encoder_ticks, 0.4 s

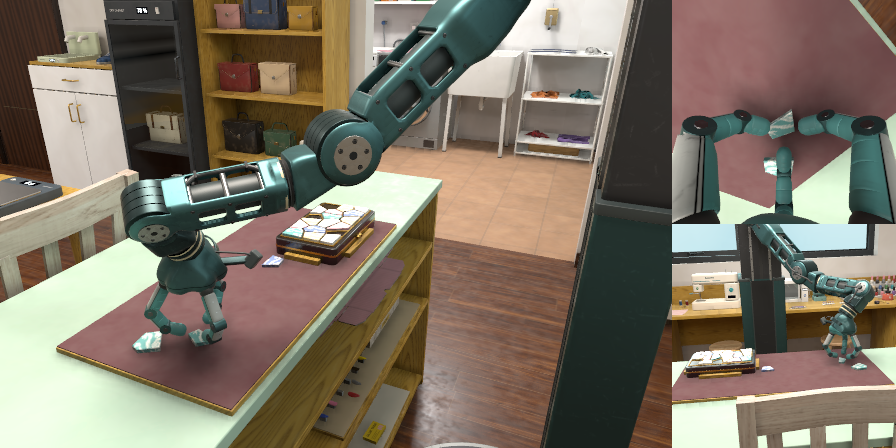R joints -45 40 44 -33 -108 -56, 449 283 29, 0 0 -100, -13 99 0, 36, tips 0 -26 136, 23 13 137, -23 13 137. Torso joints 705. Base. Camera -40 799 506, 40 -83 -40, -90 -44 0
1541,2506,2548,1676,819,1406,36,0,-26,136,23,13,137,-23,13,137,705,0,0,2048

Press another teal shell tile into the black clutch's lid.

1540,2527,2457,1686,879,1446,22,0,-19,136,16,9,137,-16,9,137,705,0,0,2048
